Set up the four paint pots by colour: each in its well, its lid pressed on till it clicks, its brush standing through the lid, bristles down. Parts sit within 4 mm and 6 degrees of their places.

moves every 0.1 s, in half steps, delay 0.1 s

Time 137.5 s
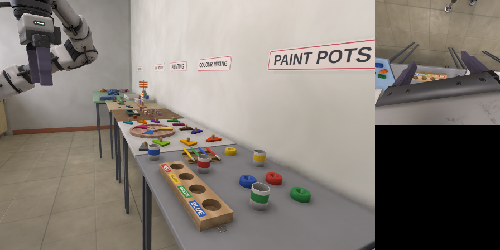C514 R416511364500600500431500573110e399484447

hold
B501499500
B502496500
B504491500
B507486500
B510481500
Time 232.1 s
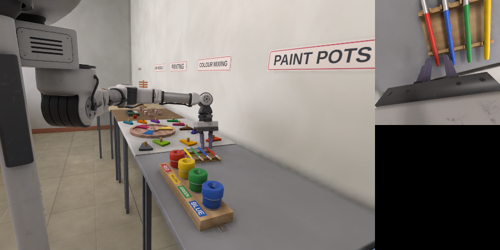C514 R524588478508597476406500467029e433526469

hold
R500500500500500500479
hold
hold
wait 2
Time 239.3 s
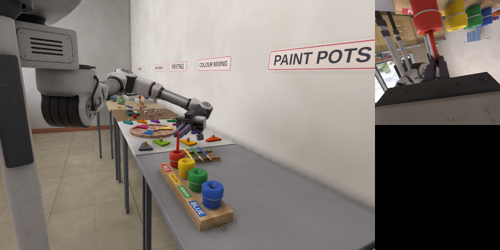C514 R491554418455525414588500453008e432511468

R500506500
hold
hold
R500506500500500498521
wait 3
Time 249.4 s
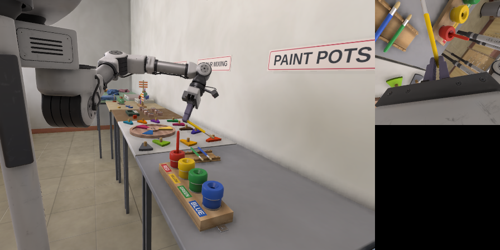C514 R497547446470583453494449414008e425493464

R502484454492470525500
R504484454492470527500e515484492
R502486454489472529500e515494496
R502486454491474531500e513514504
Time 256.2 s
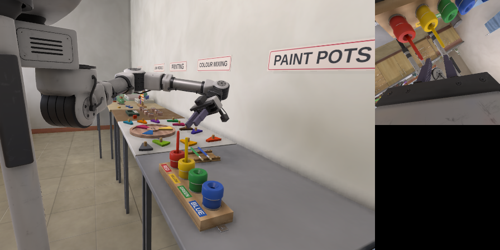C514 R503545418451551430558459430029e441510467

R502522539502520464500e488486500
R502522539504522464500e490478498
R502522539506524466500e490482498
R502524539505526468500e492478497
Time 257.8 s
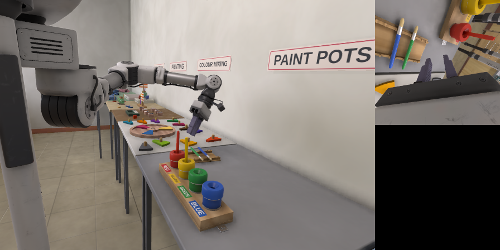C514 R504562451465589471453456423029e434504467

R503522543499530471500
R505522541499528469500
R506522539499528469500
R505522541499528471500
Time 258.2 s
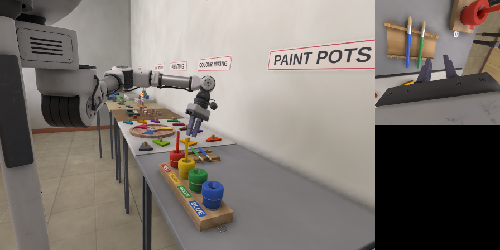C514 R504567460478594476431467436029e427509468

R508522540497528469500
R508522540497528469500
R506524537497528469500
R506524535499526469500
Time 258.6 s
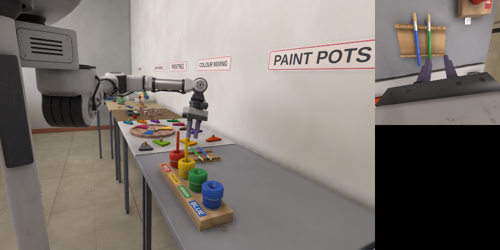C514 R505571467491597477416480450029e421514469

R505526531499524471500
R504526525498522475500
R503526519499516484500
R500524512
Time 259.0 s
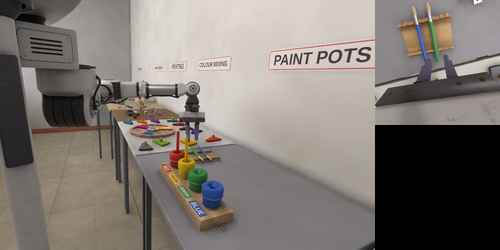C514 R507576474507597475406499467029e414524470

R501518504
hold
hold
hold
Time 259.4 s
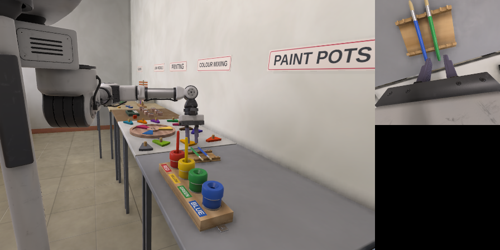C514 R507579475508597475405500468029e414525470

R498508498
R499518496
R499530494
R499536492
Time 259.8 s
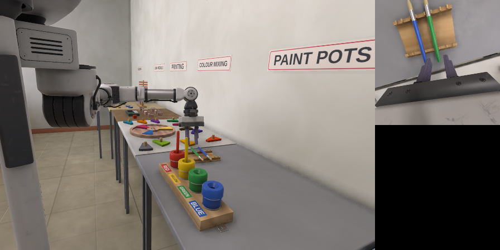C514 R507582474508597475405500468029e414526470

R501532492
R501524494
hold
R500506500
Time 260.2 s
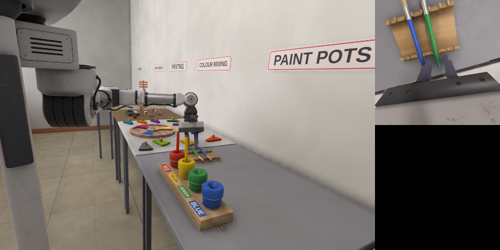C514 R507588473508597475405500468029e413529470

hold
R500500500500500500479
hold
hold
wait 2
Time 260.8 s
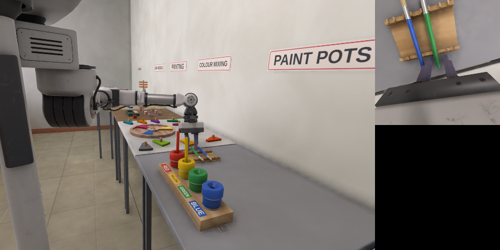C514 R507588473508597475405500468018e413529470

hold
hold
hold
R500486500500500500497
R500472500500498502500
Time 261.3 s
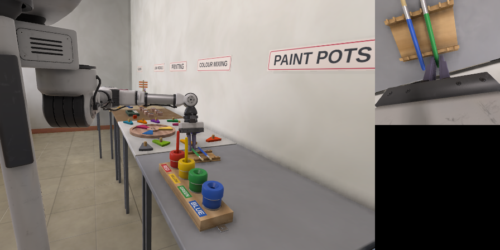C514 R507587473508597475405500468009e413529470

R500456500501494508500
R498450500502486514500
R496442499502480523500
R494440501502474527500
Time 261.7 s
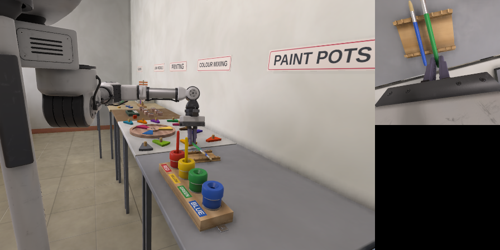C514 R506577473501597477409492460008e417521470

R496438499501474529500
R494438499503472531500
R495438491503472531500
R495440481503472531500
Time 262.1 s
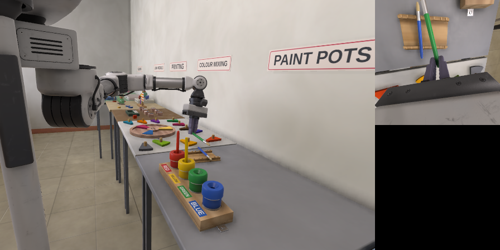C514 R505565472486596477421475444008e425510469

R497446469501472529500e535430482
R497452457502470527500e532432481
R499456447500466522500e519446483
R500462439499464520500e514466488
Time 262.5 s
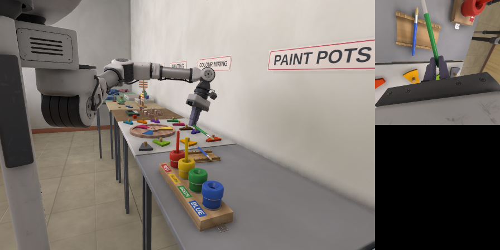C514 R505554464474593474441463429008e431498465

R502470438497464518500
R502474436497464518500e507490495
R501480435495464517500e504498499
R502482436493464519500
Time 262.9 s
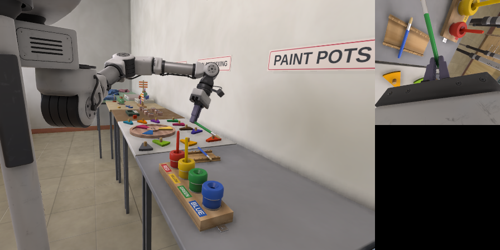C514 R505549452470589465465456417008e433495464

R502482438492466521500
R502484439492468523500
R500486441492468525500
R500486441493470527500
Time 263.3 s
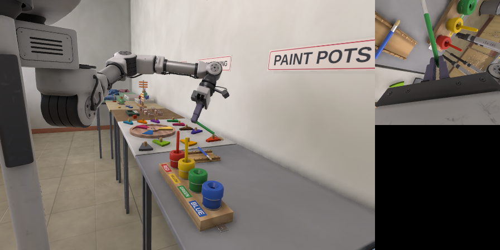C514 R505546439466582453493448415008e435493463

R502486441493472529500
R502484441493474529500
R501486445493474531500
R499484445494476534500
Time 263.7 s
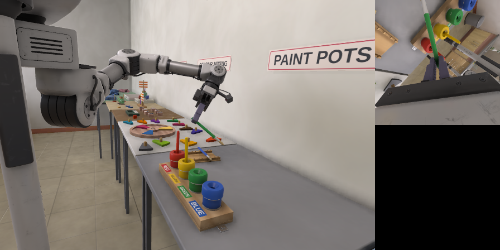C514 R505543428460572443520446418008e439491462

R499486445496480534500e525502494
R499486445496482536500e526518500
R499484445496484536500e528528505
R501484445498486538500
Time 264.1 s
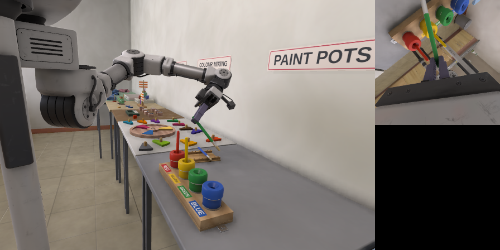C514 R505540417452559435543452424008e444494461

R499484443500488538500
R500484441502486539500e530506493
R500484439502484539500e523514498
R502484438502482537500e518514499
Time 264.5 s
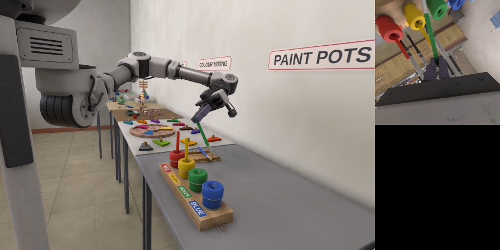C514 R505537405444546431561466429008e450495460

R504484438502480535500e512518502
R504484436503476533500e506514503
R506484436501474531500e499514506
R506486436501474529500e494520509
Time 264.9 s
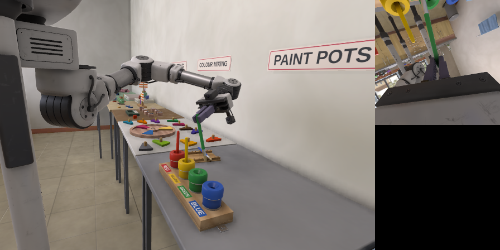C514 R506533392446534423578484439008e452498460

R505488442502476527500e495516507
R504492452502478523500
R504494464501484516500
R504500476500488510500
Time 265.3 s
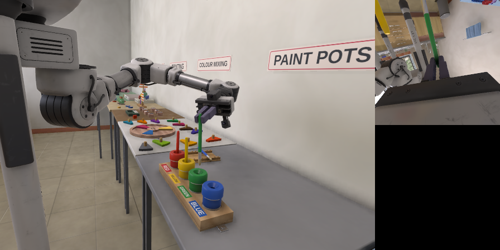C514 R507532382453527416587498451008e451499461

R502502488501494506500
hold
R500498500
hold
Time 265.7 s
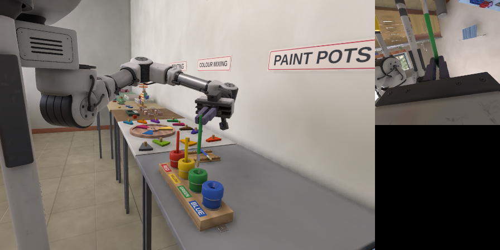C514 R507532380455526415588500453008e451499461

hold
R502512500
R502522500498500498500
R502530500
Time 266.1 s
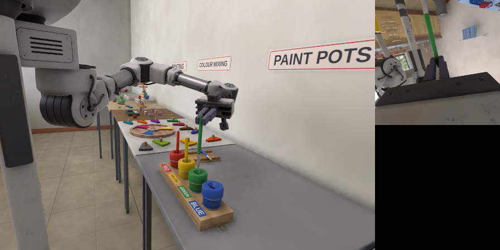C514 R508534381455526415588500453008e452500461

R500534500
R500534500
R500536500
R500546500
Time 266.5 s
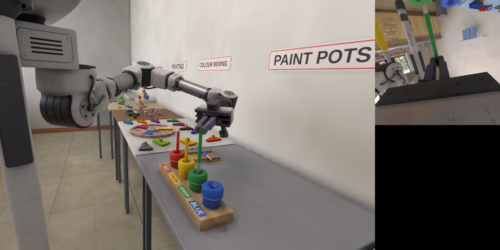C514 R508539381455526415588499453008e452503462

R500556500
R500556500
R502550502
R500536500
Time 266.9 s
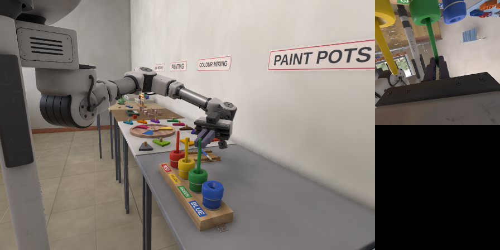C514 R508551381455526414588499453008e454510463

R500524500
R500512500
hold
hold
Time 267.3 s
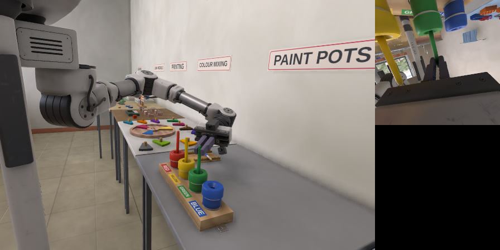C514 R508554381455525414588499453008e455512463

R500504500502500500521
hold
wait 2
R500500500500500500500
hold
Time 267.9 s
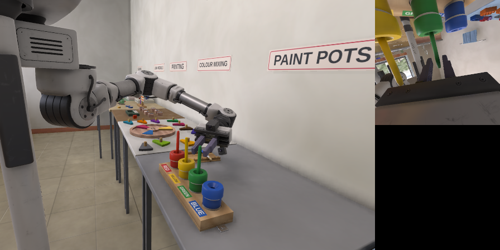C514 R508555381455526415588500453029e455512463

hold
hold
hold
hold
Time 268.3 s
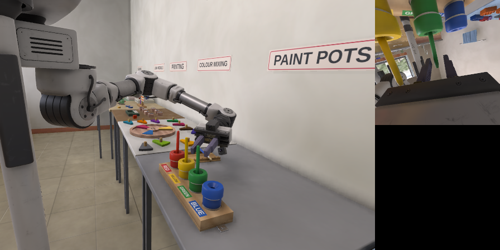C514 R508554381455526415588499453029e455512463

hold
hold
R505492509
R511480520
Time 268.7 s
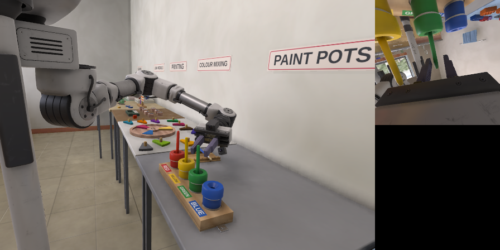C514 R508554381455526415588500453029e455511463

R517464531501504496500e503478494
R518454535499508492500e505474493
R512448528499516484500
R503450519496522475500
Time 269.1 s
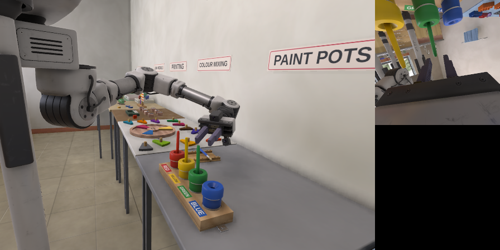C514 R511546387452528417586495449029e456507462

R498464526497528471500
R497480542497528469500
R497500552497528469500
R497514554497526469500
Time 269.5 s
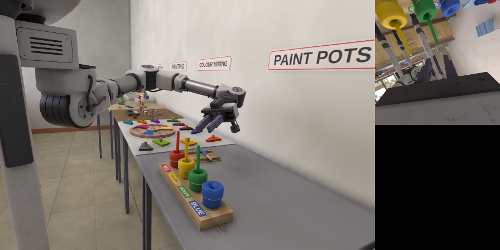C514 R511541395444538426571476434029e457506461

R499522555497526467500
R499524555497524467500
R501522553498520465500
R501524553500518464500
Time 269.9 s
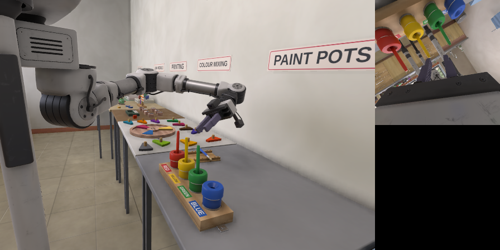C514 R511545404442548434555463425029e457509462

R501524553500520464500
R502524551500520464500e481490505
R504522549500520465500e482472501
R502522551502522466500e479476503
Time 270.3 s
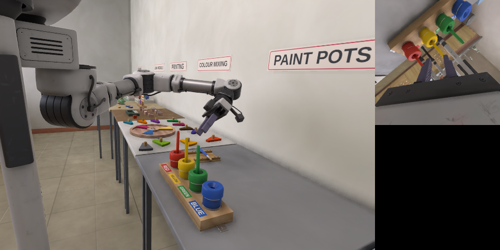C514 R511550416449563442530450419029e452508463

R502522551502526466500e484478501
R501524553501526468500e484482501
R503522553503528470500
R503522553505530472500e490488500
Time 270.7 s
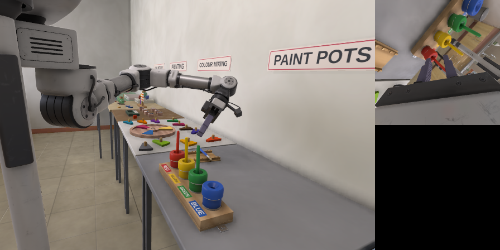C514 R511555427454574451504447415029e449506464

R503520553504532474500e488480498
R501520555504532476500e488486500
R501522555502534476500e487502504
R501524557502534476500e489508506
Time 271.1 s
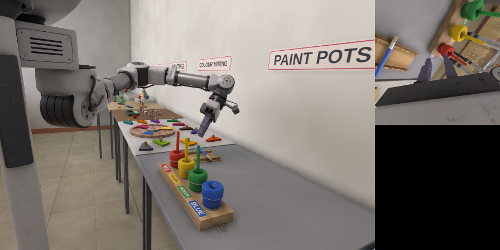C514 R512559438458583463476451417029e446504464

R503522557502534476500e486490502
R503522557500534476500e482486501
R503522555500532474500
R505522556499530471500
